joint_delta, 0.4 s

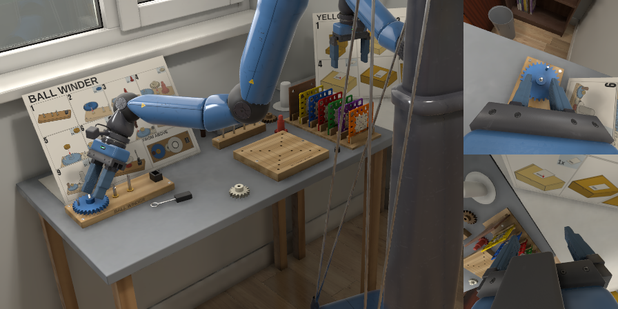R joints -5 22 93 0 -115 5, 550 -177 164, 0 0 -100, 0 -100 0, 94. L joints 51 12 78 -38 -76 -108, 280 677 57, -31 56 -77, 87 49 0, 37. Torso joints 697. Base. Camera -1037 717 776, 85 -26 -45, -33 -94 -7

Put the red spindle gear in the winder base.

L422420667531439411500 B500500500
